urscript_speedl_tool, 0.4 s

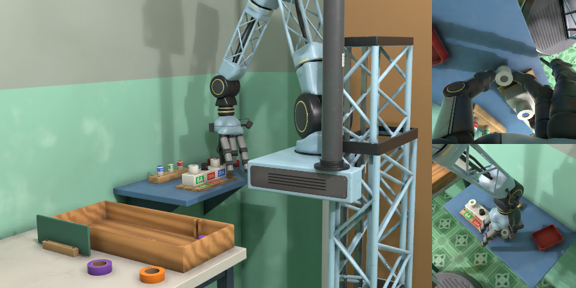R 36 403 2018, 2 100 -6, 36 -6 -93, 27, tips 0 -27 175, 30 95 176, 0 24 178, -30 95 176. Base. Camera 444, 0 16 99, 100 2 0

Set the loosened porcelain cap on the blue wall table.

speedl(in_tool([0.000, -0.004, 0.020, 0.00, 0.00, 0.00]), a=5)
rq_move(211)
set_thumb([0.000, -0.027, 0.008])
set_index([0.000, 0.000, 0.000])
set_middle([0.000, 0.047, 0.016])
set_ring([0.000, 0.000, 0.000])
set_base([0.000, 0.000, 0.000])
